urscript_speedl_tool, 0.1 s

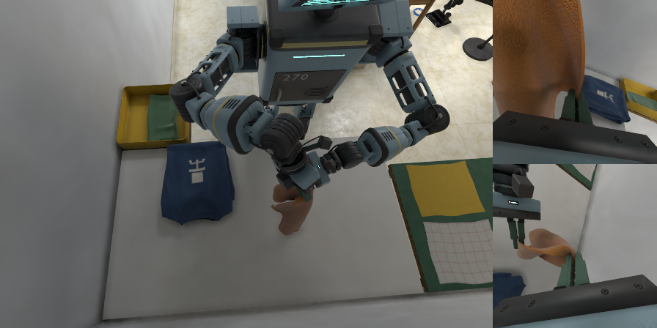R 159 611 145, 40 83 -39, 48 -55 -68, 4. L 151 781 232, -89 31 -33, -35 0 94, 3. Base. Camera 1114, 1 94 35, 100 -1 0

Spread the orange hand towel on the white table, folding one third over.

speedl(in_tool([-0.012, 0.026, 0.006, -0.01, -0.21, 0.15]), a=5) # right
rq_move(255) # right
speedl(in_tool([0.006, -0.053, -0.086, 0.15, -0.41, 0.19]), a=5) # left
rq_move(252) # left
set_base([0.000, 0.000, 0.00])
